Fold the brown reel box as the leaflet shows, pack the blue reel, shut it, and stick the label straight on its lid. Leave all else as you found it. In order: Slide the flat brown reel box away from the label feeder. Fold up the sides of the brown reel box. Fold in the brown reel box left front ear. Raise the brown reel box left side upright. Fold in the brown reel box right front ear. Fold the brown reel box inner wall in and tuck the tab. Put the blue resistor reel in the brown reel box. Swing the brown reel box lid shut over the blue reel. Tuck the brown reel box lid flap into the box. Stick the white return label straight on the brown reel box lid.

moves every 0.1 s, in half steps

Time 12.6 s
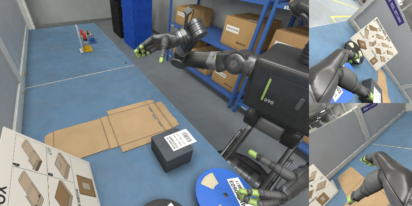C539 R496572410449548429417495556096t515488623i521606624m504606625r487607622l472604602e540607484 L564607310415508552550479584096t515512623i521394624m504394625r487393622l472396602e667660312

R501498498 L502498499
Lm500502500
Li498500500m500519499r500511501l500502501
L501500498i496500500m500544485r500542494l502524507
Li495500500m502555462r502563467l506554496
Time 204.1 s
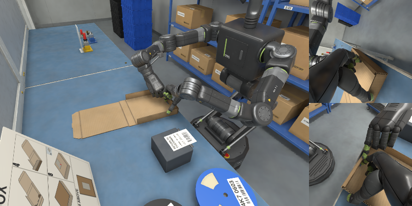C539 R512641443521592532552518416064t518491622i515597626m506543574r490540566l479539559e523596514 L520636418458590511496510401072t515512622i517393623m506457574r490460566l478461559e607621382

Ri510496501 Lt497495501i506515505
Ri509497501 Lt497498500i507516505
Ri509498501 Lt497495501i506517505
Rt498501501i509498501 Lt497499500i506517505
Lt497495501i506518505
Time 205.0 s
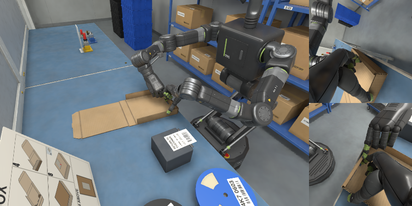C539 R512641443521592533552518416064t517491622i516597626m506543574r490540566l479539559e523596514 L520636418458590511496511401073t514513622i516393623m506457574r490460566l478461559e607621382

R514502505 L499528504t498498500i506520505
Rt499501500 Lt498494501
Lt498498500i506521505
Rt500501500 Lt498495501
Lt497498500
Lt498494501i506522505
Ri508500500 Lt497498500i505522505
Lt498494501
Ri508500501 Lt497498500i505523505
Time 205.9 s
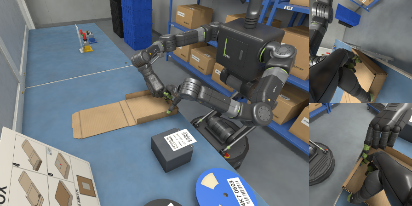C539 R512641443521592532552518416064t517491622i516597625m506543574r490540566l479539559e523596514 L520636418458590512495511401073t515513621i515394623m506457574r490460566l478461559e607621382

Ri508499501 Lt498494501
Lt497498500i505524505
Lt498494502
Lt497497501i505525506
Ri508499501 Lt498493502
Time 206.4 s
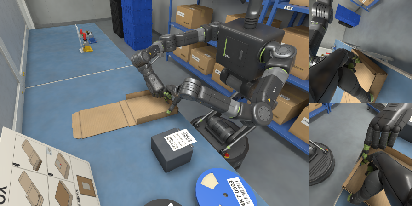C539 R512641443521592532552518416064t517491622i516597626m506543574r490540566l479539559e523596514 L520636418458590512495511401073t515514621i515394624m506457574r490460566l478461559e607621382

Lt498496501
Lt498493502i506522505
Lt498496500
Lt498493501i506522505
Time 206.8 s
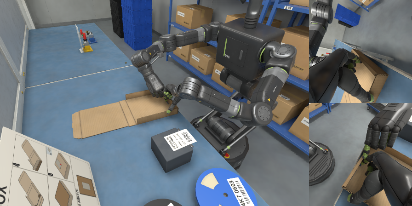C539 R512641443521592532552518416064t517491622i516597626m506543574r490540566l479539559e523596514 L520636419458590512495511401072t515514621i515397624m506457574r490460566l478461559e606621382

Rt501501501 Lt497496500
Lt497493502
Lt497496501
Ri508500500 Lt498492502i506520504
Rt500502500 Lt497495501
Rt500501500 Lt498492502
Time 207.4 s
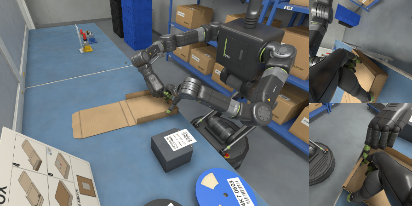C539 R512641444521592532552518416064t518491623i516598625m506543574r490540566l479539559e523596514 L520636419458590512495511401072t515514621i515397624m506457574r490460566l478461559e606621382

Lt497496500
Lt498492502i506519504
Ri507498501 Lt497496501i505518504
Lt498493502i506517504
Ri507497502 Lt497496500i506516504
Lt498493501i506515503
Rt501501500i508496502 Lt497497500
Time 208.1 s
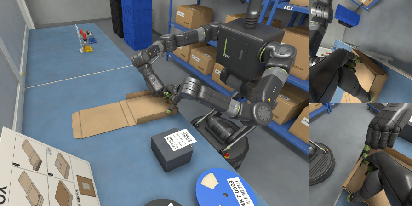C539 R512641443521592532552518416064t518491623i515596626m506543574r490540566l479539559e523596514 L520636419458590512495511401072t515514621i515397624m506457574r490460566l478461559e606621382

Ri508497501 Lt498493501i506514503
Ri508499500 Lt497497500i506513503
Ri508500500 Lt498494501i506512503
Lt497497500i506512503
Ri508500501 Lt498494501i506511503
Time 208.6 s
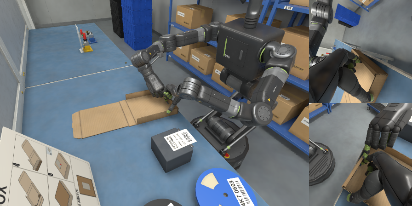C539 R512641444521592532552517416064t518491623i515597626m506543574r490540566l479539559e523596514 L520636418458590512495511401072t515513621i515396624m506457574r490460566l478461559e606621382

Lt497497500
Lt498494502i506510503
R511500503i508500500 Lt497497501i506510503
R504498501i508501500 Lt498493502i506509503
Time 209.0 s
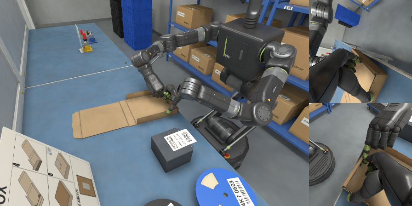C539 R512641443521592532552518416064t518491623i516597626m506543574r490540566l479539559e523596514 L520636418458590512495511401073t515514621i515396624m506457574r490460566l478461559e606621382

R499496498 Lt497496501
R495494497i507501500 Lt498493501i506508502
R493492498 L500526500489500497500t497498500
R496492499i505501500 L499516498497502497500t498495501i506508503
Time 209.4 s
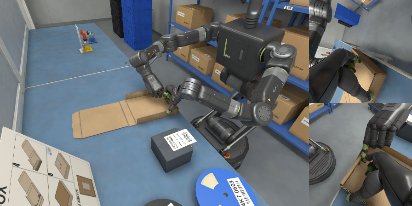C539 R510640443521592534553518417064t519491623i521598626m506543574r490540566l479539559e524595510 L520637418458590511496510401071t514512622i515395624m506457574r490460566l478461559e607621382

Ri501501500 L501506498507504496500t498499500
Ri499500500 L503496495514504496500t498495501i506506502
L505490495512504499500t498498500i505503501
R504498501t499500500i498499500 L503490497506502500500t499495501i504502500
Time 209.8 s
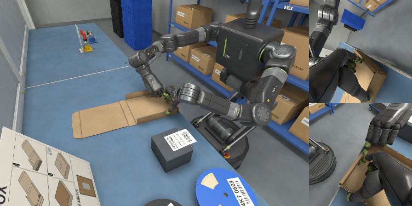C539 R510640443521592534555518418064t519491623i521598626m506543574r490540566l479539559e524594510 L520636417460589521494521402066t513511622i521404627m506457574r490460566l478461559e606622383

Ri496504499 Lt499499500i502498499
Ri495507498 Lt500496501i500497499
Rt498501500i496507498 Lt499500500i498491497
Lt500496501i498490497
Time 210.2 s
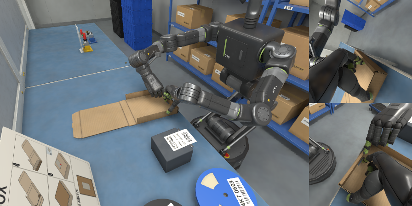C539 R510640443521592534555517418069t519490622i515605624m506543574r490540566l479539559e525594510 L520635417460589521494521402065t514510622i520404627m506457574r490460566l478461559e606622383

Lt499500500i495492498
L503500503t500496501i495493498
L502500506t500499500
Lt501495501
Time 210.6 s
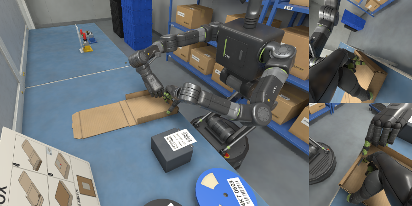C539 R510640443521592534555518418069t518490622i515606624m506543574r490540566l479539559e525594510 L520635417460589521494520402068t515510622i515397625m506457574r490460566l478461559e606622383

Lt500499500
Rt498502500 Lt500496501
Lt499499500
Lt500496501
Lt499499500
Rt497502500 Lt500496501
Lt499499500
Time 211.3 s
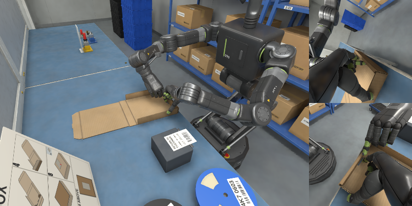C539 R510640443521592534555517418069t517490622i515606624m506543574r490540566l479539559e525594510 L520635417460589521494520402069t515511622i515397625m506457574r490460566l478461559e606622383

Lt499496501
Lt499499500
Lt499496501
Lt499499500
Rt497502500 Lt499496501
Lt498499500
Lt499496501
Lt498499500
Lt499496501
Lt499499500
Lt499495501
Lt499499500
Lt499496501
Lt499499500
Lt499495501
Lt499499500
Lt499496501
Lt499499500
Lt499496501
Lt499499500
Lt499496501
Lt499499500
Lt500495501
Lt499499500
Lt500496501
Lt499499500
Lt499496501
Lt499499500
Lt499496501
Lt499499500
Lt499496501
Lt499499500
Lt499496501
Lt499499500
Lt499496501
Lt499499500
Lt499496501
Lt499499500
Lt499496501
Lt499499500
Lt499496501
Lt498499500
Lt499496501
Lt499499500
Lt499495501
Lt499499500
Lt499496501
Lt499499500
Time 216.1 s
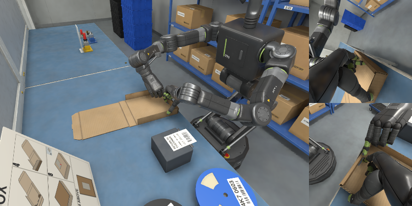C539 R510640443521592534555518418069t515490622i515606624m506543574r490540566l479539559e525594510 L520635417460589521494520402070t515512622i515397625m506457574r490460566l478461559e606622383

Rt499501501 Lt499496501
Lt499499500
Lt499496501
Lt499499500
Lt499496501
Lt499499500
Lt499496501
Lt499499500
Rt499502500 Lt499496501
Lt499499500
Lt499496501
Lt499499500
Lt499496501
Lt499499500
R502500501 Lt499496501
R503506497 L501500504t499499500
R500508494500498500500 L499502504t499496501
